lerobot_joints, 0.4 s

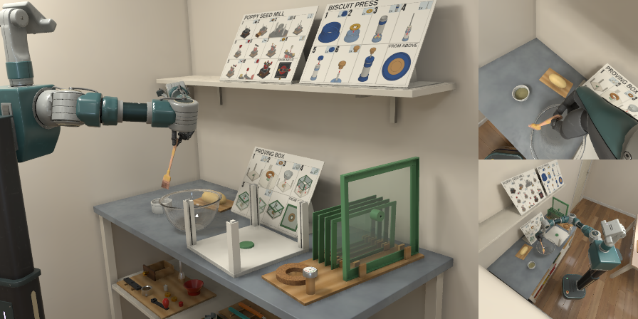R joints 74 58 -68 95 75 -79 57, 576 -235 335, -25 31 -92, 91 -25 -33, 0, tips 15 38 124, 17 54 125, 7 45 63, -10 43 56, -22 41 51. Torso joints 907. Base. Camera -1130 -1194 710, 90 37 -23, 36 -93 -5
{"j1.pos": 74.2, "j2.pos": 58.0, "j3.pos": -68.3, "j4.pos": 95.2, "j5.pos": 75.2, "j6.pos": -78.9, "j7.pos": 56.6, "grip.pos": 0, "thumb_x.pos": 15.4, "thumb_y.pos": 38.2, "thumb_z.pos": 123.7, "index_x.pos": 16.6, "index_y.pos": 53.8, "index_z.pos": 125.0, "middle_x.pos": 6.6, "middle_y.pos": 44.9, "middle_z.pos": 62.7, "ring_x.pos": -10.0, "ring_y.pos": 43.1, "ring_z.pos": 55.8, "little_x.pos": -21.6, "little_y.pos": 41.4, "little_z.pos": 51.3, "t1.pos": 906.5, "forward.pos": 0.0, "left.pos": 0.0, "turn_left.pos": 0.0}

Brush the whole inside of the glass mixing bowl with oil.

{"j1.pos": 71.7, "j2.pos": 59.2, "j3.pos": -68.3, "j4.pos": 102.6, "j5.pos": 69.2, "j6.pos": -66.6, "j7.pos": 51.5, "grip.pos": 0, "thumb_x.pos": 17.4, "thumb_y.pos": 49.9, "thumb_z.pos": 119.6, "index_x.pos": 18.3, "index_y.pos": 43.2, "index_z.pos": 121.0, "middle_x.pos": 6.5, "middle_y.pos": 44.4, "middle_z.pos": 63.1, "ring_x.pos": -10.3, "ring_y.pos": 42.6, "ring_z.pos": 56.0, "little_x.pos": -20.9, "little_y.pos": 40.5, "little_z.pos": 52.0, "t1.pos": 907.3, "forward.pos": 0.0, "left.pos": 0.0, "turn_left.pos": 0.0}
